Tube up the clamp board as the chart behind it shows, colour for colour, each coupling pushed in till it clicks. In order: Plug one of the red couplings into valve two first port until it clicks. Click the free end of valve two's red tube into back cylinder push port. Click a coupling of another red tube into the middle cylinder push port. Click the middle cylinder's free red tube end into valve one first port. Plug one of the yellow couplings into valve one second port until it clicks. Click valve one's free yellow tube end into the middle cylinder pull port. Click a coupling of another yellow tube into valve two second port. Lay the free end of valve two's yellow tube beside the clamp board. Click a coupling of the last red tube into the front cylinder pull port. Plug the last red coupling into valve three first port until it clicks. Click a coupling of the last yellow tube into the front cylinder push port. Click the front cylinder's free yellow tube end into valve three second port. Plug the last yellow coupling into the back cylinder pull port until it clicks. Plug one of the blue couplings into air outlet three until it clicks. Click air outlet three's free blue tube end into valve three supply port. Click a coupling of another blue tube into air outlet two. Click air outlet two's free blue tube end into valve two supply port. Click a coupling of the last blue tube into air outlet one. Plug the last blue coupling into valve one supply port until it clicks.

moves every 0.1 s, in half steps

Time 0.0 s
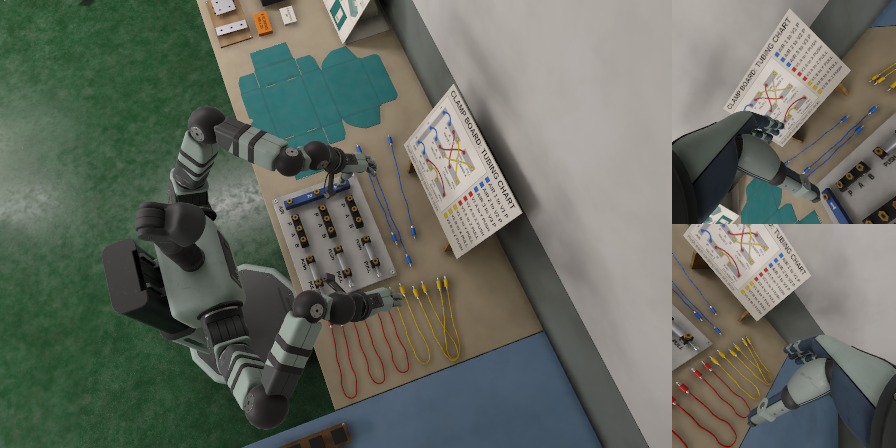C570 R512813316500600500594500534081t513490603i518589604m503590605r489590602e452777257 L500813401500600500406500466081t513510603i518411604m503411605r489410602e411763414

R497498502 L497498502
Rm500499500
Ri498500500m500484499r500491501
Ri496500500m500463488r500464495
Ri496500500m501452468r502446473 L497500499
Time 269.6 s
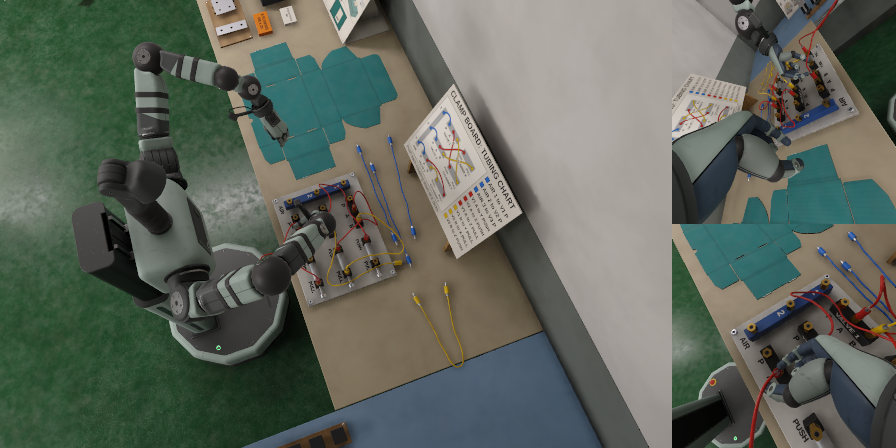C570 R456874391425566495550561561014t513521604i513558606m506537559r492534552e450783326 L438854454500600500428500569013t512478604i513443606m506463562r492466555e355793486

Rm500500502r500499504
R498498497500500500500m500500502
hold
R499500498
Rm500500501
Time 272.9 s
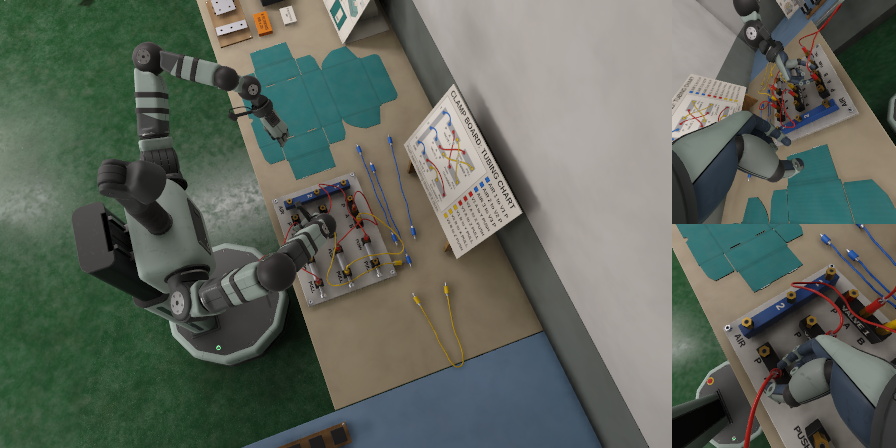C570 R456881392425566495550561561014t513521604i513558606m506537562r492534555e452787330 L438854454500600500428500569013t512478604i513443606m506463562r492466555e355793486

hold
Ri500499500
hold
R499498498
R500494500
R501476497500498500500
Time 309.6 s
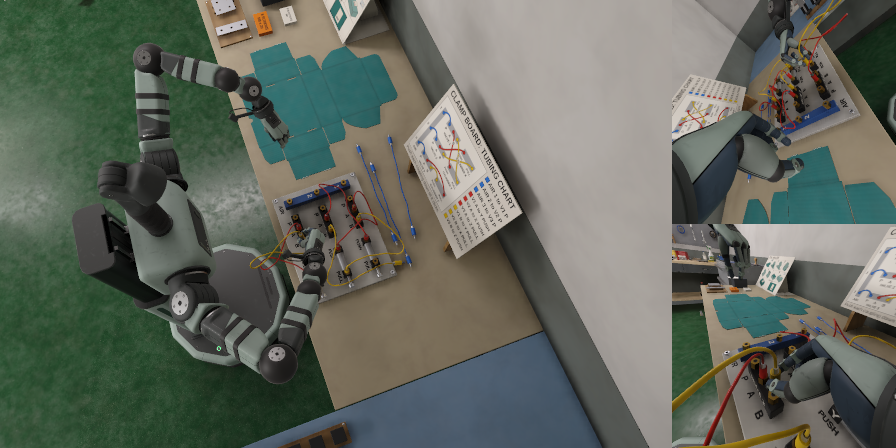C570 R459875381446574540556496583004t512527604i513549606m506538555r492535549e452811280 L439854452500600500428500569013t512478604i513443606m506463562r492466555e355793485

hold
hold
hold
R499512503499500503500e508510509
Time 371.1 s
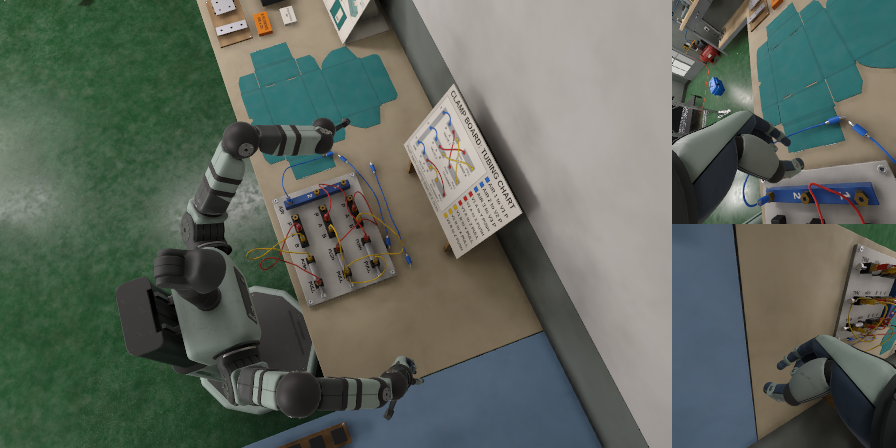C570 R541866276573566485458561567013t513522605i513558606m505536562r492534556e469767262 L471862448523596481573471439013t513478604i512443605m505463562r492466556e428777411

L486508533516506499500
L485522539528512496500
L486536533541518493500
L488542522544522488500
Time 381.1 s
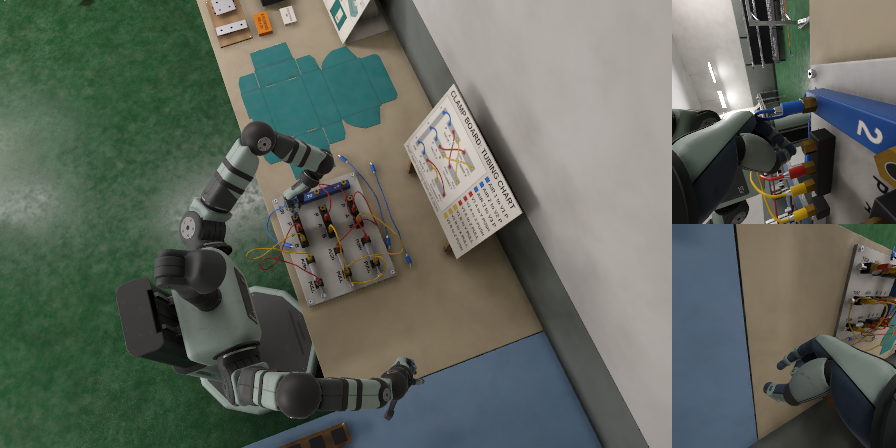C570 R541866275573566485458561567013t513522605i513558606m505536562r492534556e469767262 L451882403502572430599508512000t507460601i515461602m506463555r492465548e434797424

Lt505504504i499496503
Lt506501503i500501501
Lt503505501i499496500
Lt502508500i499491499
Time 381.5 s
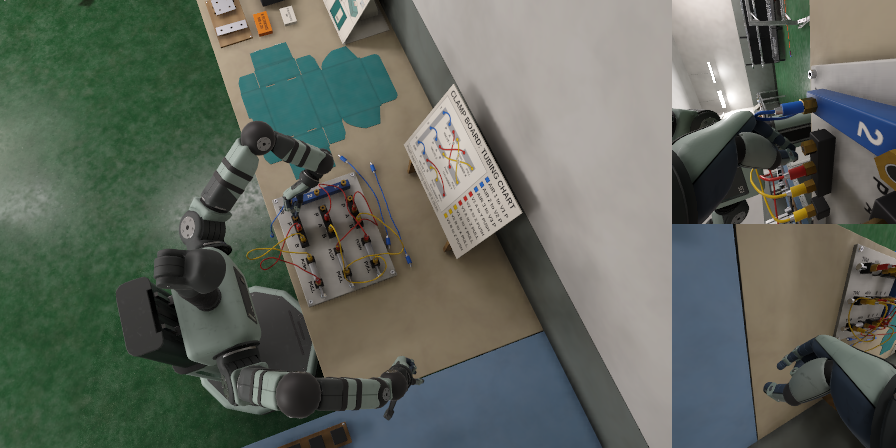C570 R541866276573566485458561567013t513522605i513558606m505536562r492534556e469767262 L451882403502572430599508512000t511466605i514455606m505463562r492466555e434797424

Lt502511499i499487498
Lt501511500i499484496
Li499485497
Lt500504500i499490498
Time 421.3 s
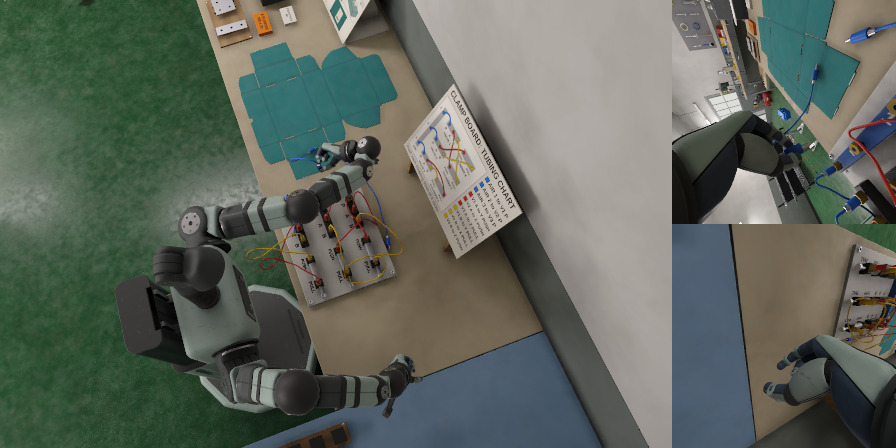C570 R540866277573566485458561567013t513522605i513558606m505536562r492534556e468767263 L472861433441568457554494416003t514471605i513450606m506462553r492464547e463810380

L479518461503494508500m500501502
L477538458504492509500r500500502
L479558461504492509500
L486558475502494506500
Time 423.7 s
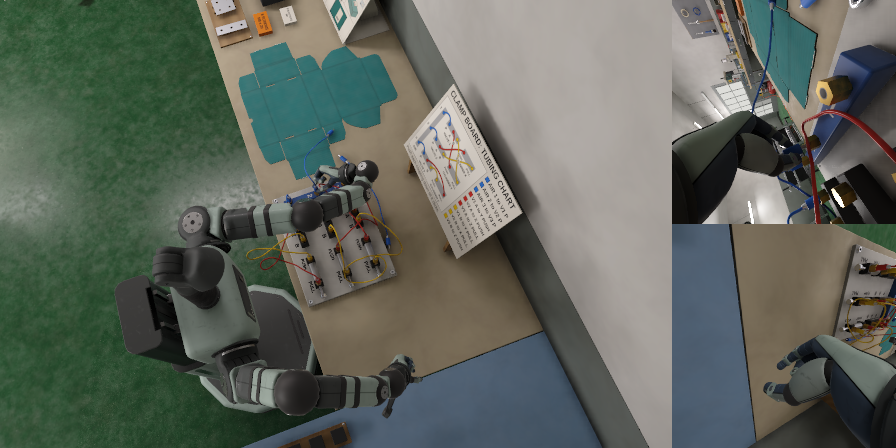C570 R540866277573566485458561567013t513522605i513558606m505536562r492534556e468767263 L468881425438563454559500419003t513471605i513449606m506463555r492464549e465821378

Lt502490497i502511496r500500499
L496502501t502489497i502512496m500499499
Lt502488496i502513496r500500498
Lt502487495i502514495m500499498
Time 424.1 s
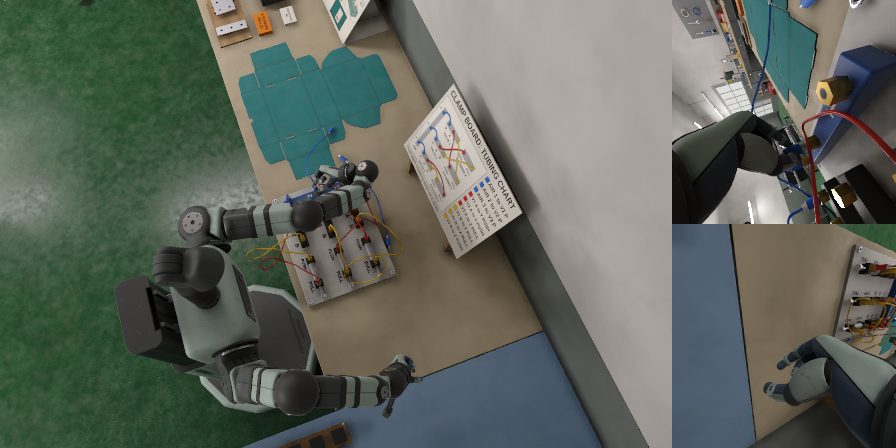C570 R540866277573566485458561567013t513522605i513558606m505536562r492534556e468767263 L468881425438563454559500419003t513471605i513450606m506462554r492464548e465821378

Lt503486495i503515495
hold
hold
L498504501500490500500t503484495i502518493
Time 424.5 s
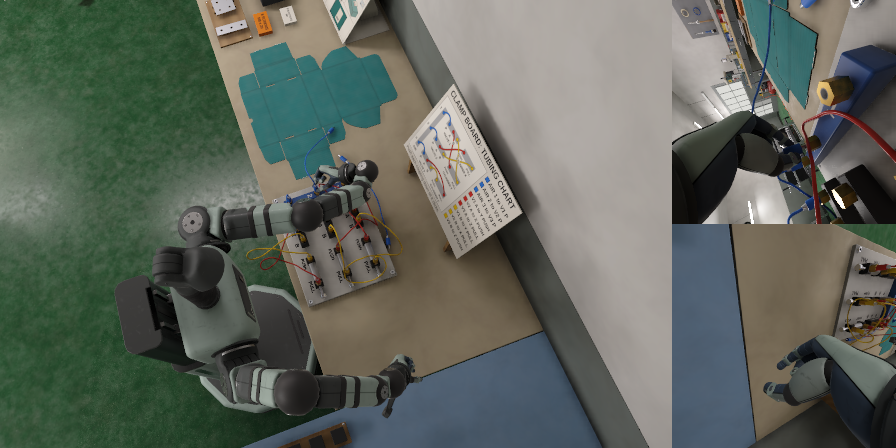C570 R540866277573566485458561567013t513522605i513558606m505536562r492534556e468767263 L468881425438563454560500420002t513470604i515449606m506462553r492464547e465821378

L498506501500480500500t503480492i502522490
L497510502498476501500t504480492i503523490
L497512502497476499500e496512534
L497512502499476498500t505480492e494504535
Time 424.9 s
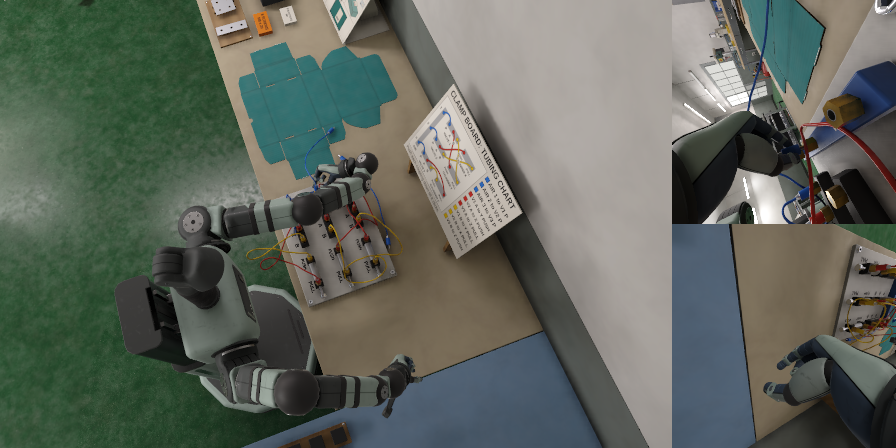C570 R540866277573566486458561567013t513522605i513558606m505536562r492534556e468767263 L469882425447563443573500432002t512470604i513450606m506462553r492464547e465823384

L498512501500478500500e495506532
Le496506519
L497508499
hold
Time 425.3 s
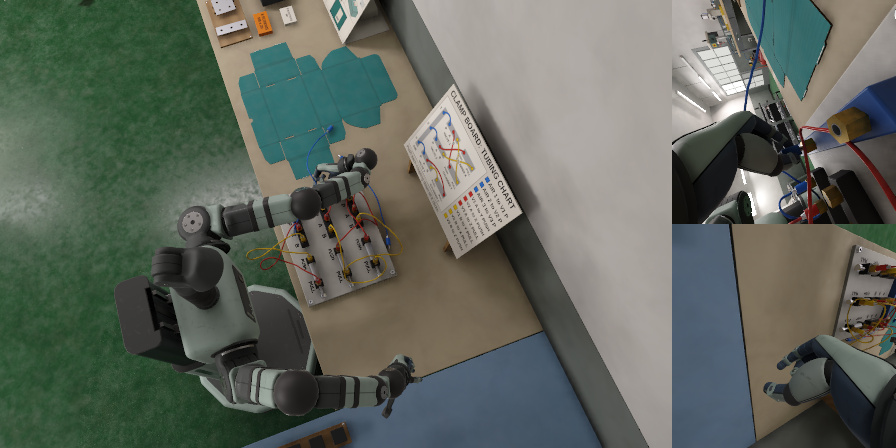C570 R540866277573566486458561567013t513522605i513558606m505536562r492534556e468768263 L469882426451563440578500437002t512470604i513450606m506462553r492464547e464823388

hold
hold
Lt507480492
hold
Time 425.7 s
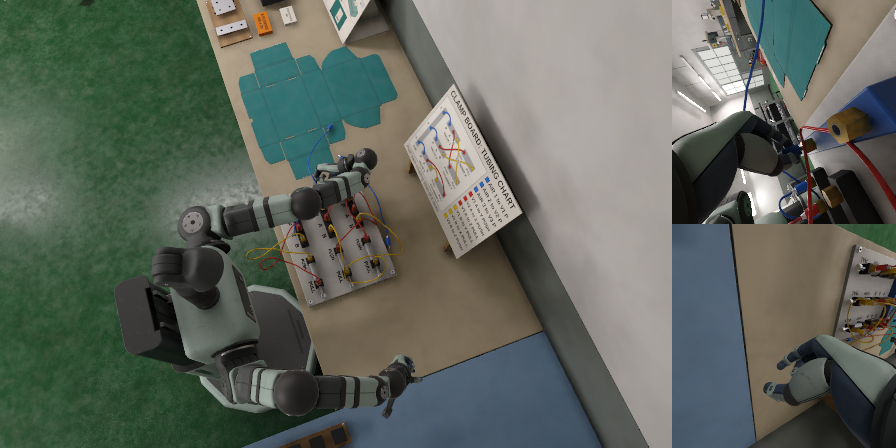C570 R540866277573566486458561567013t513522605i513558606m505536562r492534556e468768263 L469882426451563440578500437002t512470604i513450606m506462553r492464547e464823388

hold
hold
L497504499500500500500t506484494i503517493
L497500499501500497500t502495498i501506498
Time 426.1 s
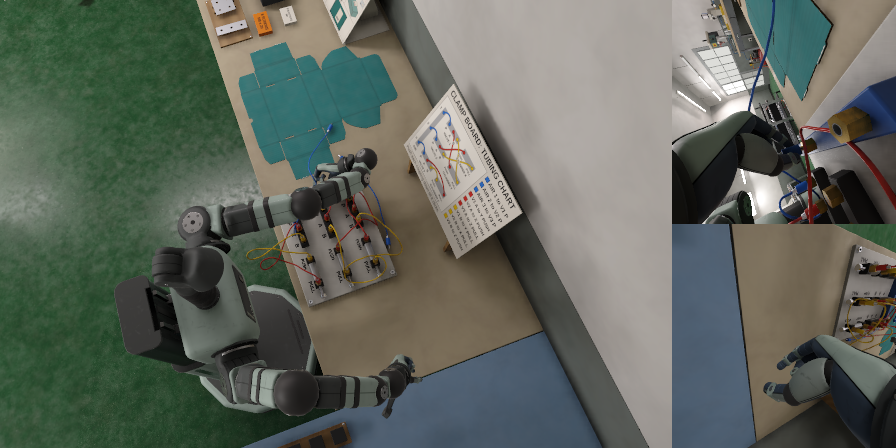C570 R540866277573566485458561567013t513522605i513558606m505536562r492534556e468768263 L469882426451563440578501437002t512470604i513449606m506462553r492464547e464823388

L496494501496500486500t499500500i500499500e492460513
L494486502490500471500t500501500
L491474504485500452500
L488464503481500441500t500501500i500500499
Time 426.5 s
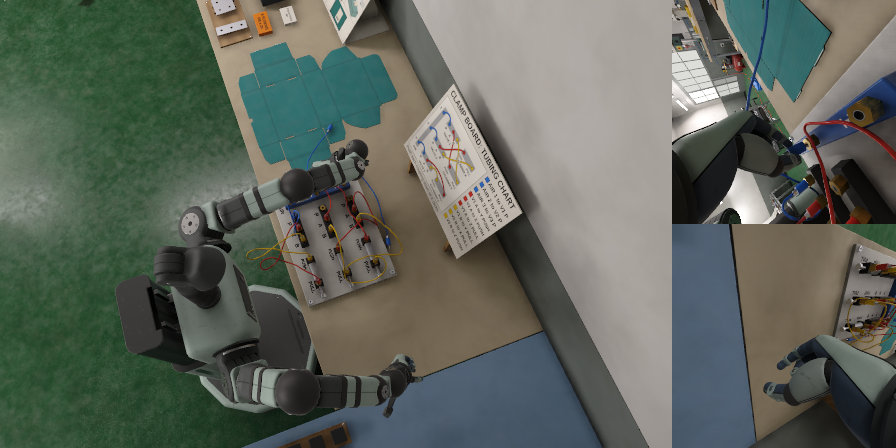C570 R541866277573567485458561567013t513522605i513558606m505536562r492534556e468767263 L469880426465568436576480438005t512472605i513447606m506462553r492464547e459807394

L488464500480500437500t499503500i499498500
L491474497481500441500t500506500i500494499m500501502r500501503
L496484498485500455500t500506500m500501503r500501505
L499492498490500471500i500497500m499501506r500502505
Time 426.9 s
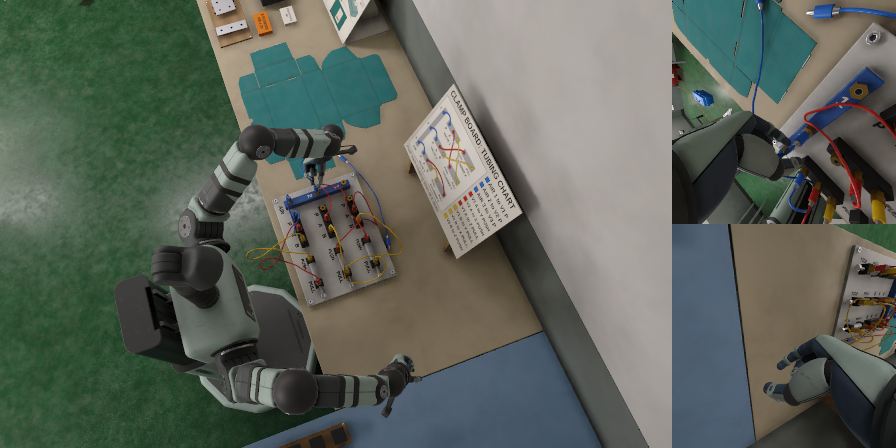C570 R540865277573566485458561567013t513522605i513558606m505536562r492534556e468767263 L468873426495567426558441443012t512477605i513442605m506463555r492465550e436787415

L501498497496500486500r500501505
L501500497499500496500i500501500m500500505
Lm500500502r500500503
Lm500500502
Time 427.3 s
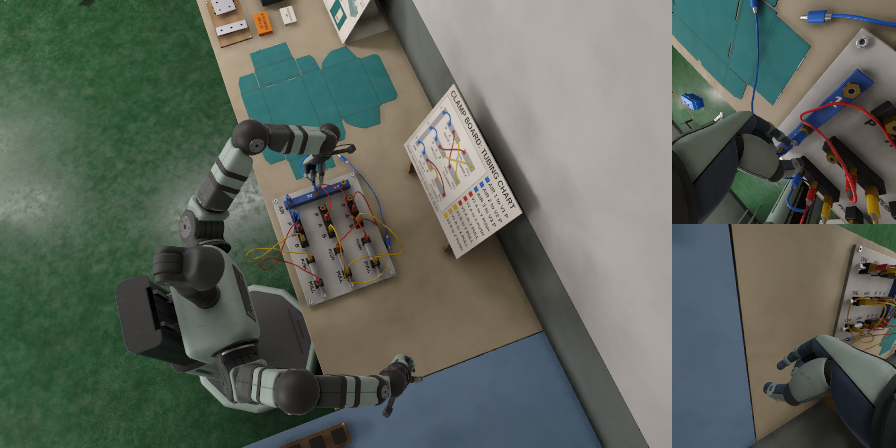C570 R540866277573566485458561567013t513522605i513558606m505536562r492534556e468767263 L469873425498566425555439444013t512478605i513442605m505463560r492466555e432786418

Lm500500502
hold
Lm500500502
L496500498
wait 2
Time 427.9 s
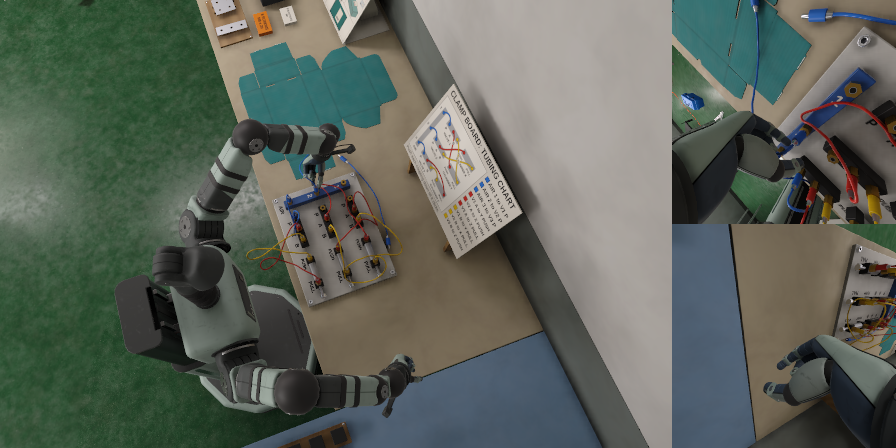C570 R540866277573566485458561567013t513522605i513558606m505536562r492534556e468767263 L468873425498566425556439444013t512478605i513443605m505463562r492466555e431786418

hold
L501498497
L505498497
L502502496
L499508498
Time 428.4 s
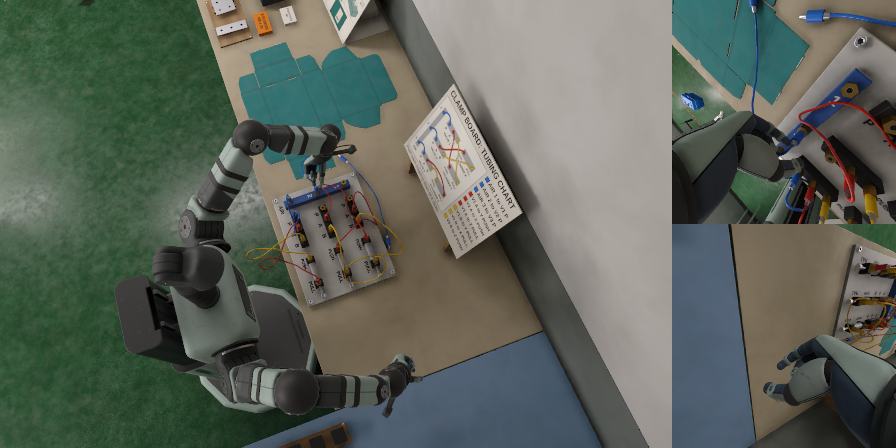C570 R540866277573566485458561567013t513522605i513558606m505536562r492534556e468767263 L469874425498566425556439444013t512478605i513443605m505463562r492466555e432786418

L497510499
L496512501
L494514502
L496514501i499495501
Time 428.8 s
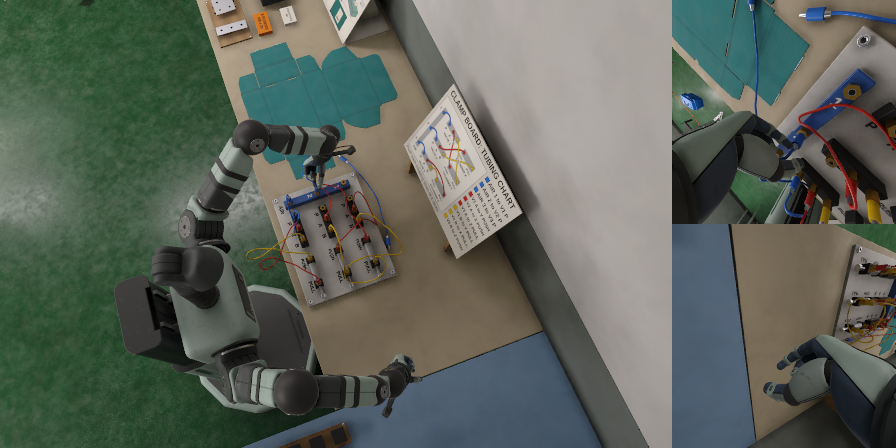C570 R540866277573566485458561567013t513522605i513558606m505536562r492534556e468767263 L468876425498566425556439444009t512478605i513450603m505463562r492466555e432787419

L496514501i499492502
L497516499i499489503
L497516499i498486504
L499516498i498482504
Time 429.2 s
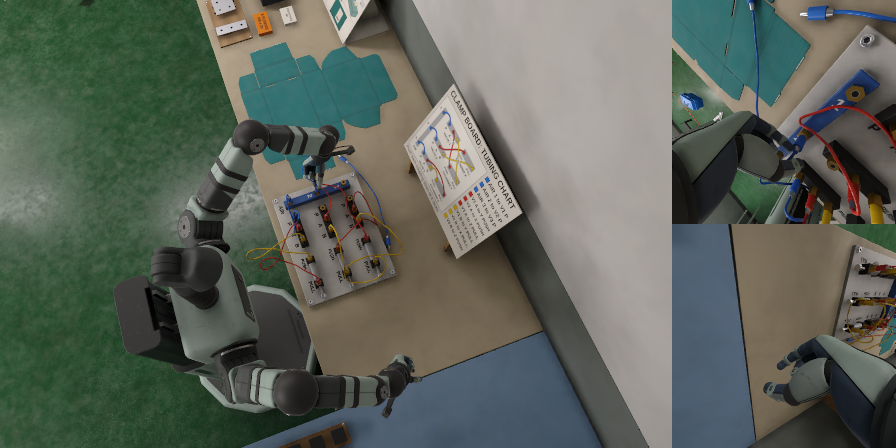C570 R540866277573566486458561567013t513522605i513558606m505536562r492534556e468767263 L468876426498566425556439444007t512478605i514455602m505463562r492466555e432788420

L498518497i498479505
L499520496i497476505
L499520496i497473505
L501522494i497469504
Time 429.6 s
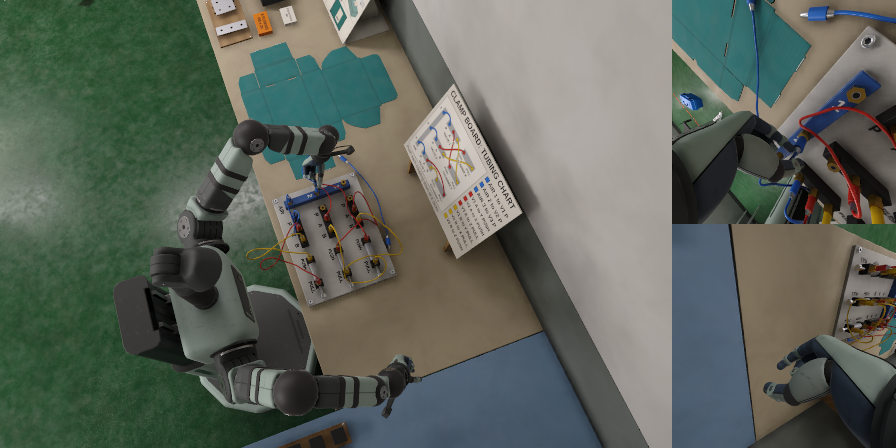C570 R540866277573566486458561567013t513522605i513558606m505536562r492534556e469768263 L468877426498567425556439444006t512478605i514456602m505463562r492466555e432788420

L500524493i497466504
L500526493i497463504
L500526493i497460504
L500528493i497457503
Li497455502
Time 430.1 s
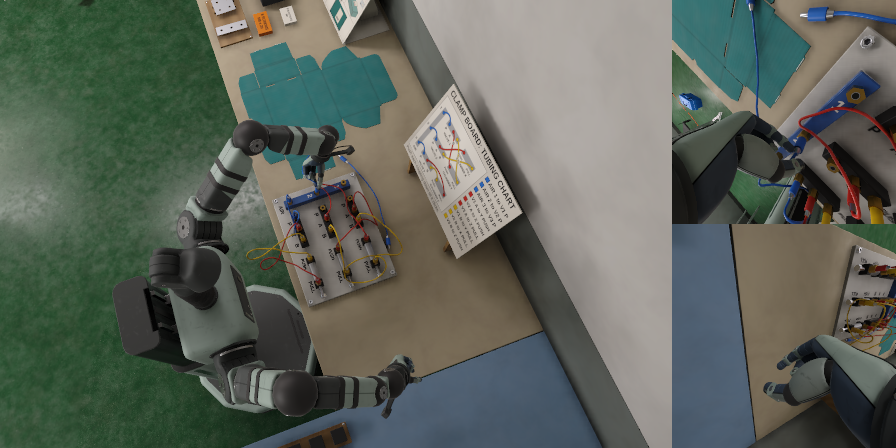C570 R540866277573566486458561567013t513522605i513558606m505536562r492534556e469768264 L468877426499567426555439444006t512479605i515457601m505463562r492466555e432789420

Lt501500500i497454502
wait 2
L497528492
L495528492
L493528493i498454501
Lt500499500
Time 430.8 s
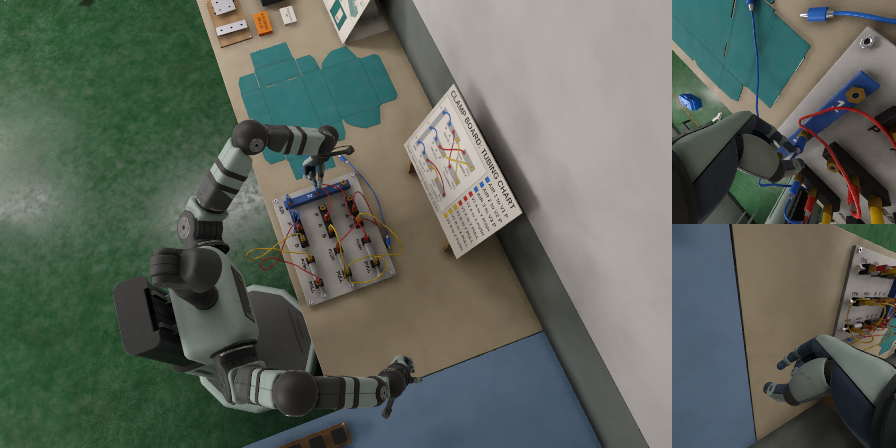C570 R540866276573566486458561567013t513522605i513558606m505536562r492534556e469768263 L468877426499567426555438444007t513479605i514457601m505463562r492466555e432788420

hold
hold
hold
L492526495t499500500
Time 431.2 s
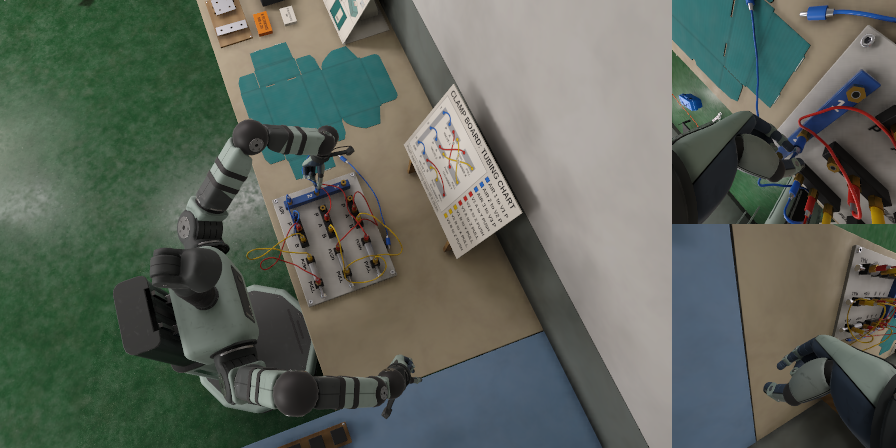C570 R540866276573566486458561567013t513522605i513558606m505536562r492534556e469768263 L468877426499567426555438444006t513478605i515456600m505463562r492466555e432788420

L490528495
L491526494i499469502
L494500499i500517502
Lt501499500i500527502
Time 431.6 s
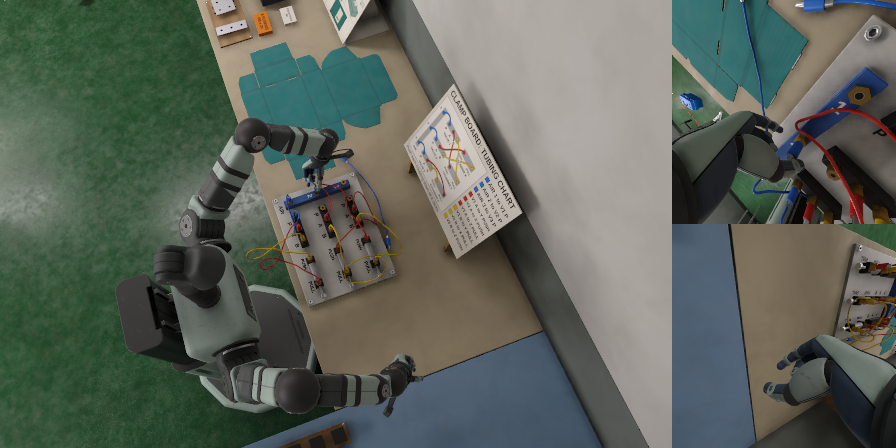C570 R541866277573567485457561566013t513522605i513558606m505536562r492534556e468768263 L467881425497566425556439444028t512479605i512415604m505463562r492466555e431789422

Li500523500
Li501512499
hold
Li500502500
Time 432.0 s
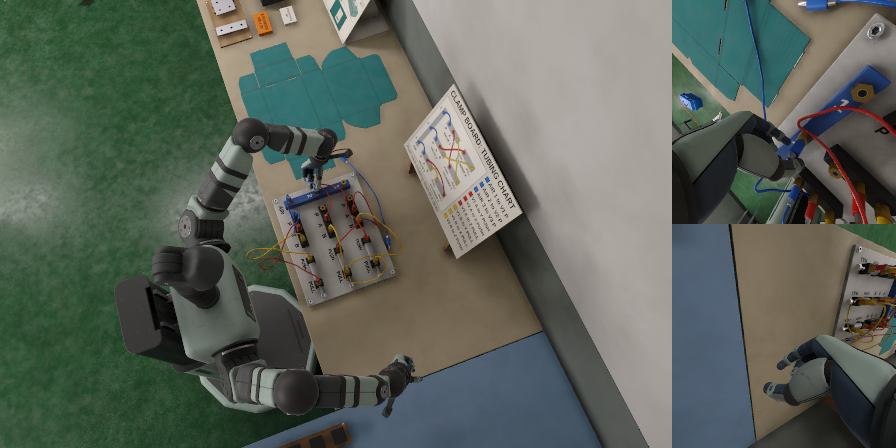C570 R540866277573566485458561567013t513522605i513558606m505536562r492534556e468767263 L466881425498566425556439444014t513479605i513441605m505463562r492466555e431789422

hold
hold
L495498503
L498484504
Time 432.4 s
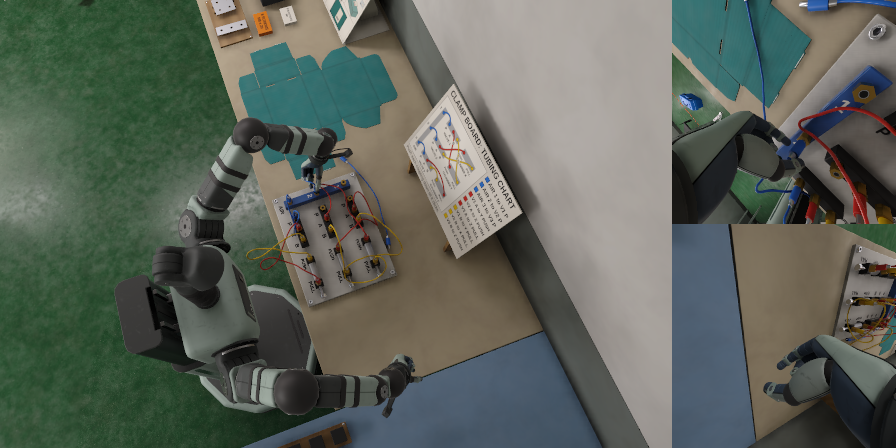C570 R540866277573566485458561567013t513522605i513558606m505536562r492534556e468767263 L466880426498566425556439444013t513479605i513442605m505463562r492466555e431789422

L508464502
L511460498
L505472497
L502488496
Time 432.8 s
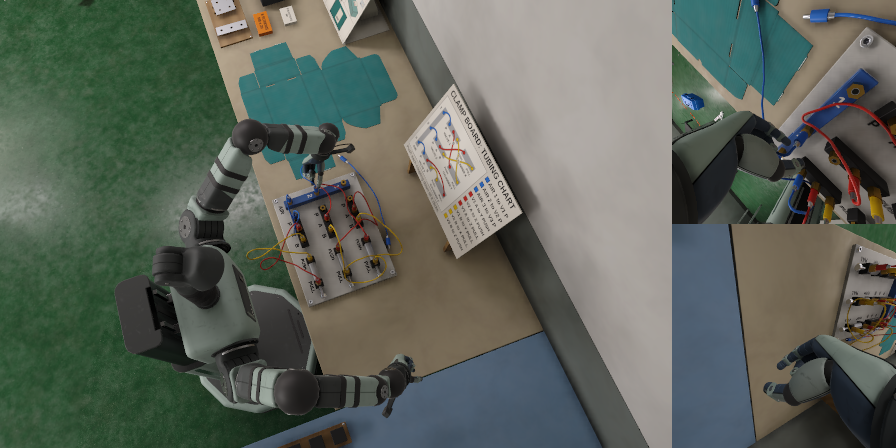C570 R540866277573566485458561567013t513522605i513558606m505536562r492534556e468767263 L468873426498566425556439444013t513479605i513442605m505463562r492466555e431786419

L502498496
hold
hold
hold
L500500493
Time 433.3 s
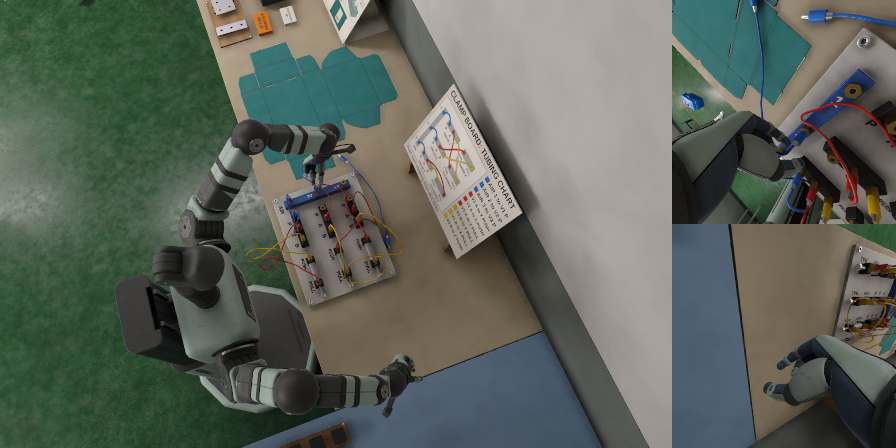C570 R540866277573566485458561567013t513522605i513558606m505536562r492534556e468767263 L468873425498566425556439444013t513479605i513442605m505463562r492466555e432786418

L502500492
L501504494
L501508497
L497512499
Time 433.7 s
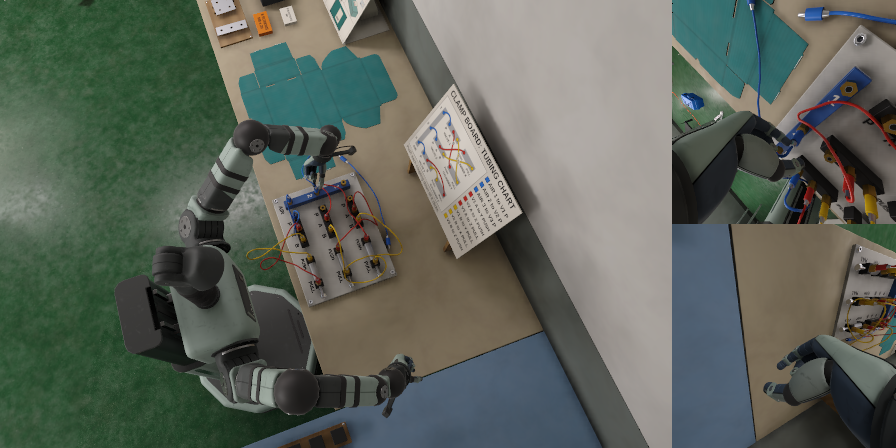C570 R540866277573566485458561567013t513522605i513558606m505536562r492534556e468767263 L469874424498566425556439444013t513479605i513443605m505463562r492466555e432786418

L494514502
L492514503
L495516503i500494501
L497516502i499491502
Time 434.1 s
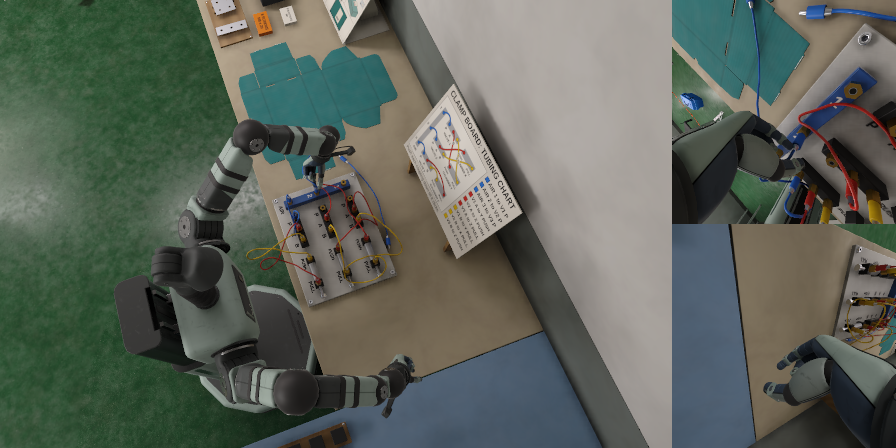C570 R540866277573566485458561567013t513522605i513558606m505536562r492534556e468767263 L468876425498566425556439444008t513478605i514452603m505463562r492466555e432787419

L497516499i499487503
L497516499i498484504
L499518498i498481505
L499520498i498478505
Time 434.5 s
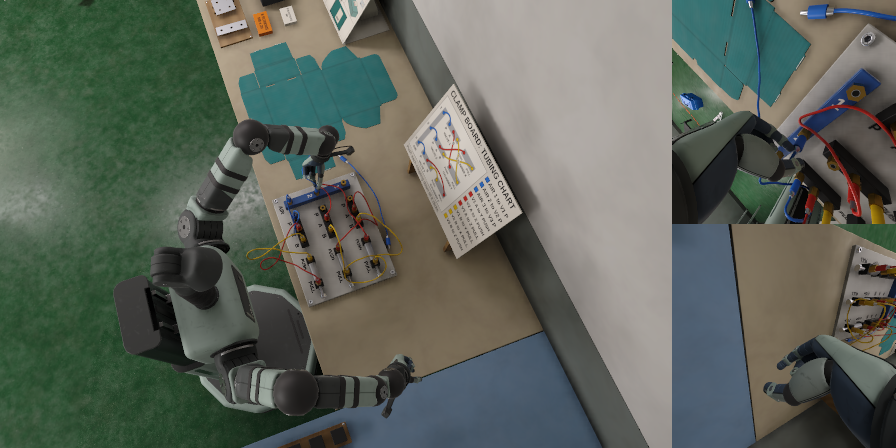C570 R540866277573566486458561567013t513522605i513558606m505536562r492534556e469768263 L468877425498567425556439444007t513478605i514455602m505463562r492466555e432788420

L499520496i498474505
L498520494i497471505
L498522494i497467505
L497524492i497464504
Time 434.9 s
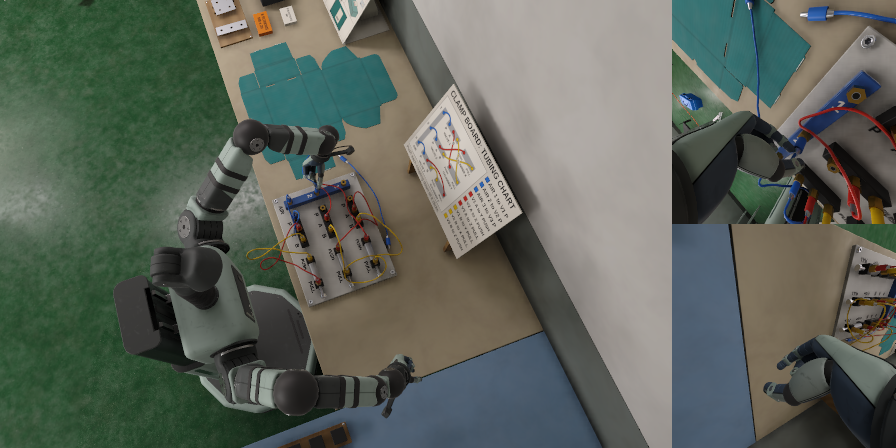C570 R540866277573566486458561567013t513522605i513558606m505536562r492534556e469768263 L468877426498567426555439444006t513479605i515457601m505463562r492466555e432788420

L499526491i497461504
L499528491t500500499i497458503
L499528491i497456503
Li497454502
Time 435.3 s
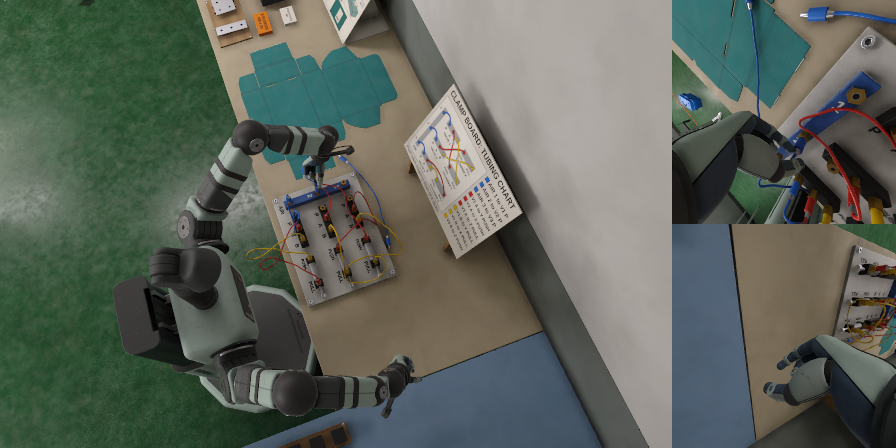C570 R540866277573566486458561567013t513522605i513558606m505536562r492534556e469768264 L468877426499567426555438444006t513479604i515457601m505463562r492466555e432789420

Li497453502
Lt499500500
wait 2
L496530491i498454502
L495530492
Lt500499501
L495528492
Li498453502
